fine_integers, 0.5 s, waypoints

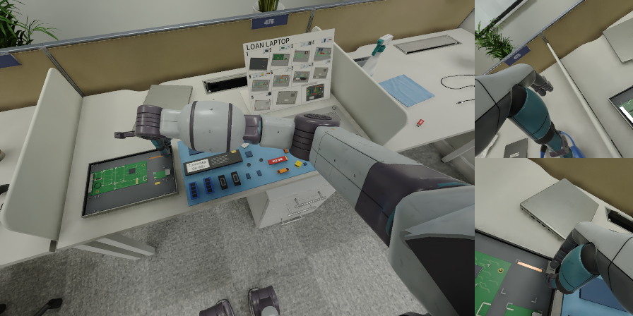R 685 128 791, -15 10 -98, 98 -14 -16, 5, tips 21 40 154, 23 76 155, 9 54 93. L 641 580 1023, 0 0 -100, -100 0 0, 119, tips 21 13 152, 30 -130 154, 6 -130 154. Base. Head -17 58. Camera 180 -20 1430, 51 -15 -85, -29 -96 0
68498,12770,79052,-22482,-19408,705,470,2138,4023,15360,2344,7648,15549,895,5416,9315,64070,58000,102329,-22209,22208,-9,11900,2138,1349,15195,2995,-12957,15361,580,-13009,15449,0,0,0,-2896,10086

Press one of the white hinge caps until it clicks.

68567,12689,79791,-22501,-19384,765,636,2158,4000,15362,2342,7832,15566,895,5416,9325,64143,58002,102260,-22218,22206,-1,11900,2138,1349,15195,2994,-12957,15361,580,-13008,15449,4,-3,0,-2889,10086
